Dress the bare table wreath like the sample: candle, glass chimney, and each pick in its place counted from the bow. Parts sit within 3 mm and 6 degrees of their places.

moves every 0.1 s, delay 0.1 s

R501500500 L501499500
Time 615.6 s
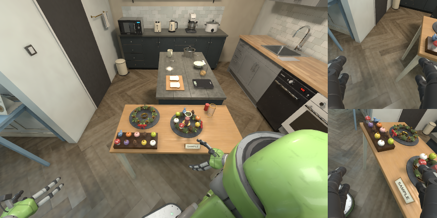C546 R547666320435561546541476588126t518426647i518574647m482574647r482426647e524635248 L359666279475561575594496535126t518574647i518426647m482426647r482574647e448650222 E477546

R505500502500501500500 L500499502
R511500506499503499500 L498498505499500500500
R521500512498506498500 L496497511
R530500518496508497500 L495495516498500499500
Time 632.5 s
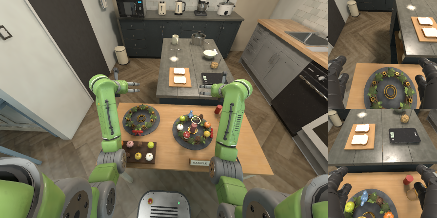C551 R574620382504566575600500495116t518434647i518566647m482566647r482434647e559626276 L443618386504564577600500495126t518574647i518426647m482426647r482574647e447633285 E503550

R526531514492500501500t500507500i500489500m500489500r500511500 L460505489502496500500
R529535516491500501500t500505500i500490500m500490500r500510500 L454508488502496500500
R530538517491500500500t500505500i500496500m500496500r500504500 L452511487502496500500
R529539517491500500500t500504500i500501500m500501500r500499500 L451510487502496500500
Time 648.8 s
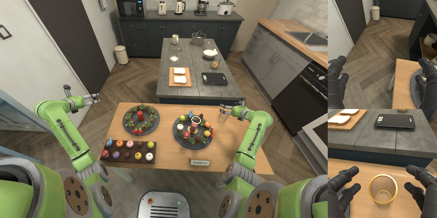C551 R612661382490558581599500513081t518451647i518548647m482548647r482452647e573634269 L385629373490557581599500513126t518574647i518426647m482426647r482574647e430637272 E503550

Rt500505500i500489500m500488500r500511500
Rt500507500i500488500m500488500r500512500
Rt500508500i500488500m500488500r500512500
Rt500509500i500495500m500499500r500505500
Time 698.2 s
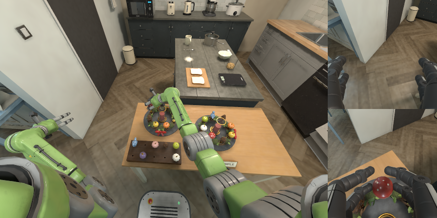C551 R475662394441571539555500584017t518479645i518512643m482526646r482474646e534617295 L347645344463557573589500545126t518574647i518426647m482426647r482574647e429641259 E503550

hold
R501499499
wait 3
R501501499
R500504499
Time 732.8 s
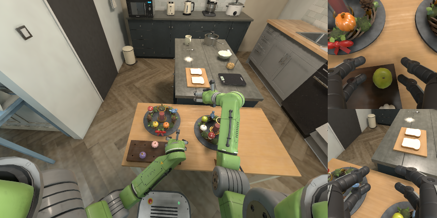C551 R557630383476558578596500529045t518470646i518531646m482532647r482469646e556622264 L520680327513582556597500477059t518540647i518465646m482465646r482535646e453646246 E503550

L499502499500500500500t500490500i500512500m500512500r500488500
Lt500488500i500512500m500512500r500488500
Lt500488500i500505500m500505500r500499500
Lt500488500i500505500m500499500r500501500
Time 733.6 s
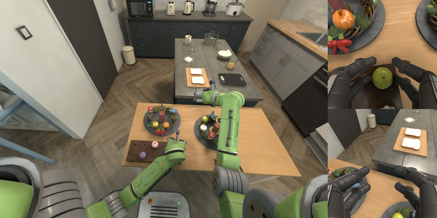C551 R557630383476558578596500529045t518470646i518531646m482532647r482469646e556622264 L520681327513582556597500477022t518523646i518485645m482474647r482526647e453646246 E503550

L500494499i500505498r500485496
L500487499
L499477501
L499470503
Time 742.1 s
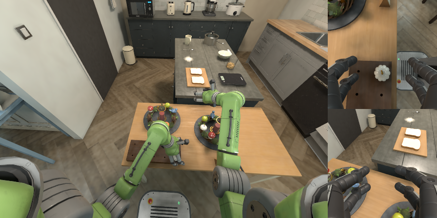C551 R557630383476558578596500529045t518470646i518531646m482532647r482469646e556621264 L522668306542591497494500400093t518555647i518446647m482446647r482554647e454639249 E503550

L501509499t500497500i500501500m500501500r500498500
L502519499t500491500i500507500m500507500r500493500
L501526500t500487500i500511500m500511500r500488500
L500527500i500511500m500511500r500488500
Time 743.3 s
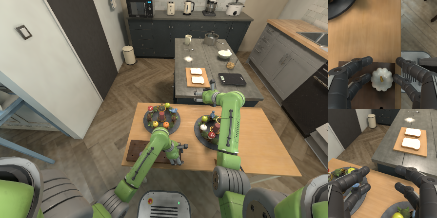C551 R557630383476558578596500529045t518470646i518531646m482532647r482469646e556621264 L523681307542591497494500400035t518528647i518477647m482471648r482528648e453642247 E503550

Lt500499499i500505498m500510497r500490497
Lt500497498i500510496m500515496r500484496
Lt500494498i500510497m500516496r500484496
L499495499
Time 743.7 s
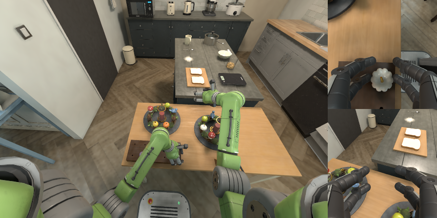C551 R557630383476558578596500529045t518470646i518531646m482532647r482469646e556621264 L523681306542591497494500400023t518523645i518485644m482472647r482527647e453642247 E503550

L499488499
L499479500500499500500i500501500
L498471502500498500500
L491467510500495500500
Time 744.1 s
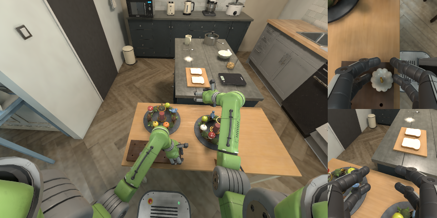C551 R557630383476558578596500529045t518470646i518531646m482532647r482469646e556621264 L522675307542591498495500400015t518520644i518489643m482472647r482527647e454640248 E503550

L482468521500491500500
L474472531500487500500
L468478537500485500500
L466482539500484501500
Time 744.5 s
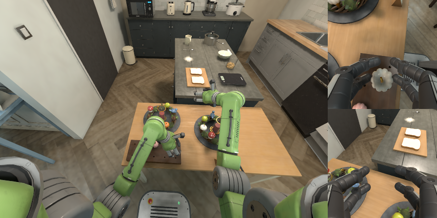C551 R557630383476558578596500529045t518470646i518531646m482532647r482469646e556621264 L514663317543590504510500400015t518520644i518489643m482472647r482527647e455636252 E503550

L465484541501484501500e502495519
L466486542501484501500e502496522
L468487544500484500500e501494526
L471487546500483500500e501492530
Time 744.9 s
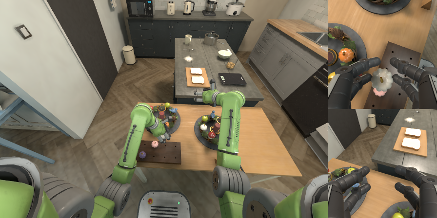C551 R557629383476558578596500529045t518470646i518531646m482532647r482469646e556621264 L500656335540591513532499405015t518520644i518489643m482472647r482527647e456633262 E503550

L475487548501483501500e501491532
L480487550501484501500e502489535
L486486551501484500500e503487538
L490486552501484500500e504487540
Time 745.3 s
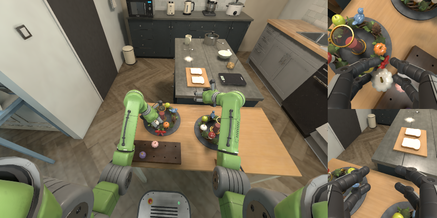C551 R557629383476558578596500529045t518470646i518531646m482532647r482469646e556621264 L491652355536591521553499415015t518520644i518489643m482472647r482527647e457628276 E503550

L495485553501483501500
L499486554501483501500
L503487554502483500500
L505493555502483500500
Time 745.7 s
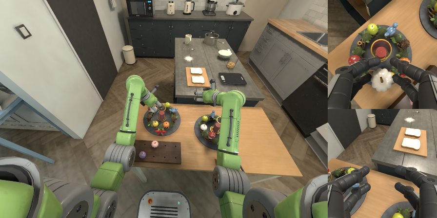C551 R557629383476558578596500529045t518470646i518531646m482532647r482469646e556621264 L488645378530591529571499430015t518520644i518489643m482472647r482527647e460619293 E503550

L507500555502483500500
L507512550501484500500
L506526542501486500500
L504537531502488501500
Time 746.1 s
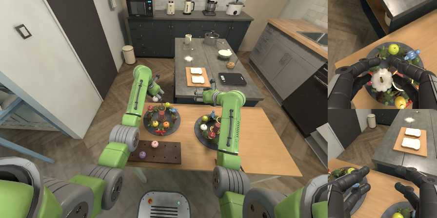C551 R557629383476558578596500529045t518470646i518531646m482532647r482469646e556621263 L490648400522591534586499448015t518520644i518489643m482472647r482527647e463611306 E503550

L503540518502490501500
L502535508502493500500
L502527502502496500500
L501517499502498500500
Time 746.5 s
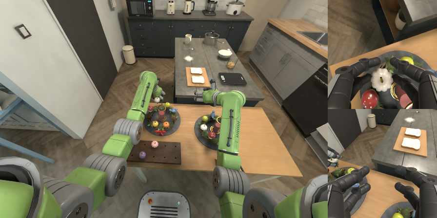C551 R557629383476558578596500529045t518470646i518531646m482532647r482469646e556621263 L491663408517591538591499460015t518520644i518489643m482472647r482527647e465613308 E503550

hold
hold
hold
hold
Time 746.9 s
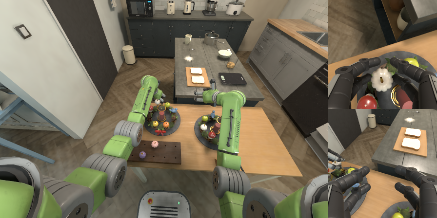C551 R557629383476558578596500529045t518470646i518531646m482532647r482469646e556621263 L491666408517591539592500461015t518520644i518489643m482472647r482527647e465614308 E503550

hold
L500499499
L500500499
L500502499
L500504499
L500504499
L500505499
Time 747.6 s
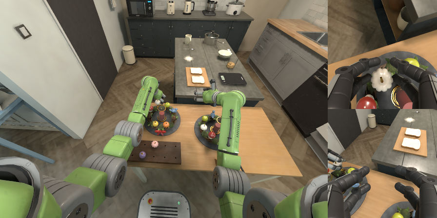C551 R557629383476558578596500529045t518470646i518531646m482532647r482469646e556621263 L491667408517591539592500461015t518520644i518489643m482472647r482527647e465614308 E503550

L500505499
L500505499
L499504499
L499505498
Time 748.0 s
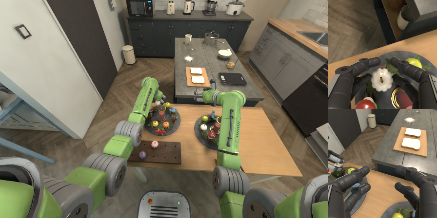C551 R557629383476558578596500529045t518470646i518531646m482532647r482469646e556621263 L491670408517591539592500460015t518520644i518489643m482472647r482527647e465614308 E503550

L499505498
L500506498
L500505499
L499505499
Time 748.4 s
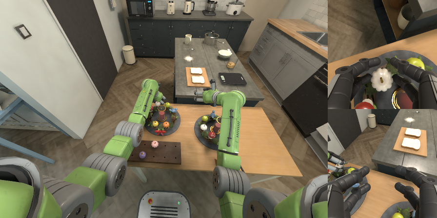C551 R557629383476558578596500529045t518470646i518531646m482532647r482469646e556621263 L491672408517591539592500461015t518520644i518489643m482472647r482527647e465615308 E503550

L499504499
L499505498
L500503498
hold
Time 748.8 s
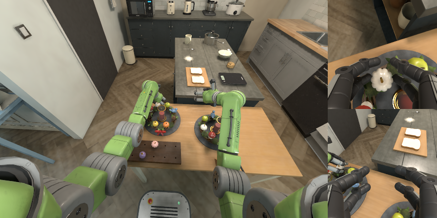C551 R557629383476558578596500529045t518470646i518531646m482532647r482469646e556621263 L491675408517591539592500461015t518520644i518489643m482472647r482527647e465615308 E503550

hold
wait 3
Lt500502501i500496501m500512497r500488497
Lt500509502i500486503m500503499r500498499
Lt500514502i500478503m500494500r500507500
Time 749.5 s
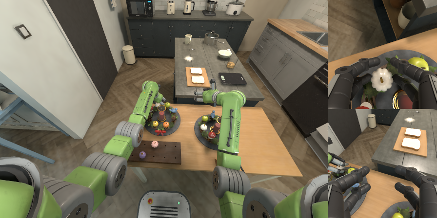C551 R557629383476558578596500529045t518470646i518531646m482532647r482469646e556621263 L491675408517591539592500461023t518523645i518485644m482472647r482528647e465615308 E503550

Lt500513501i500479502m500492500r500509500
Lm500492500r500509500
L499499499m500496500r500504500
hold
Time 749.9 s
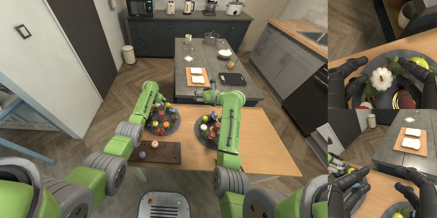C551 R557629383476558578596500529045t518470646i518531646m482532647r482469646e556621263 L491675408517591539592500461055t518536646i518465646m482464647r482536647e465615308 E503550

L499493499
L500486499
L499475497
L497467493
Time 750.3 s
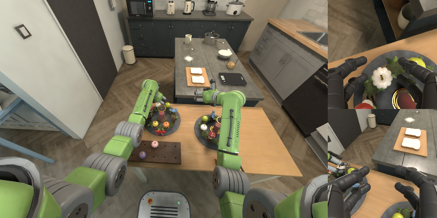C551 R557629383476558578596500529045t518470646i518531646m482532647r482469646e556621263 L491670408517591539592500461056t518536646i518464646m482464647r482536647e465615307 E503550

L494460485
L490457477
L487457471500500500500
L486458468
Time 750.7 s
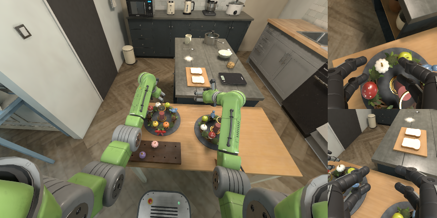C551 R557629383476558578596500529045t518470646i518531646m482532647r482469646e556621263 L488653400517590540592500461056t518536646i518464646m482464647r482536647e463616301 E503550

L487463470
L489468474
L491476481
L493483486
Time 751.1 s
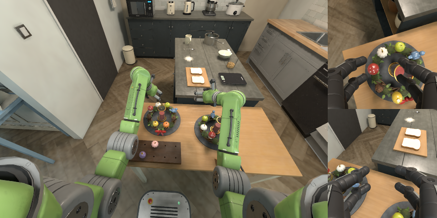C551 R557629383476558578596500529045t518470646i518531646m482532647r482469646e556621264 L483640389517590540592500461056t518536646i518464646m482464647r482536647e461615295 E503550

L496491492
hold
L500499499
hold
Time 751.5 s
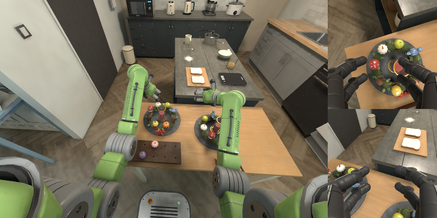C551 R557629383476558578596500529045t518470646i518531646m482532647r482469646e556621264 L482637387517590539592500460056t518536646i518464646m482464647r482536647e460615294 E503550

hold
hold
hold
hold
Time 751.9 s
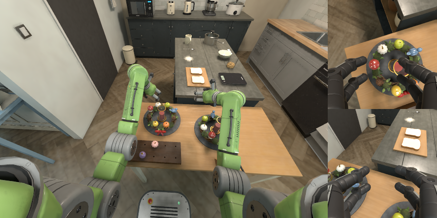C551 R557629383476558578596500529045t518470646i518531646m482532647r482469646e556621264 L482637387517590539592500460056t518536646i518464646m482464647r482536647e460615295 E503550

hold
hold
hold
hold
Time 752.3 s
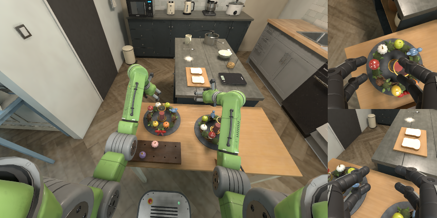C551 R557629383476558578596500529045t518470646i518531646m482532647r482469646e556621264 L482637387517590539592500460056t518536646i518464646m482464647r482536647e460615295 E503550

done
